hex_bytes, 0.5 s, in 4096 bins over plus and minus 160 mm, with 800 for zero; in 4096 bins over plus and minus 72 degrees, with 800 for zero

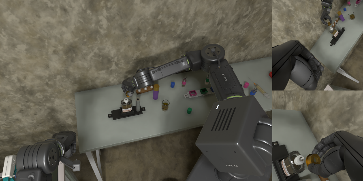R -40 851 676, 0 100 0, -67 0 74, 19, tips 13 23 104, 20 54 105, 5 55 105, -8 36 47, -18 35 43. L -200 647 280, 0 100 0, -9 0 -100, 0, tips 17 -37 67, 14 -40 105, 5 -37 63, -8 -34 56, -18 -33 50. Base. Camera 1902, 0 78 63, 100 0 0

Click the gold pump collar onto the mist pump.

800800800800800800F48800800800800800800800800800800800800800800800800800800800800800FFF800800800800800800800800800800800800800800800800800800
